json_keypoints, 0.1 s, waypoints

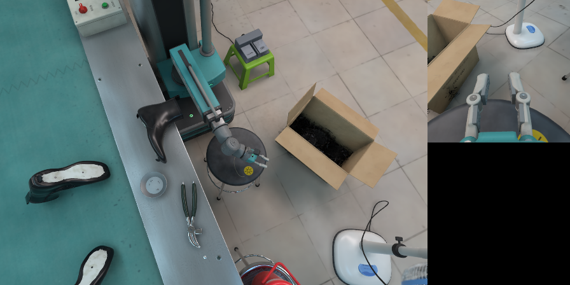R 688 160 520, 64 68 -36, 74 -67 4, 22. Camera 864 -187 1745, -29 13 -95, 40 92 0
{"arm": {"points": [611.4, 78.0, 563.3, 672.0, 174.3, 519.6, 703.3, 146.1, 521.2]}}

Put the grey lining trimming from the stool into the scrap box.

{"arm": {"points": [605.1, 34.0, 561.6, 673.3, 124.9, 517.6, 700.8, 93.2, 514.9]}}
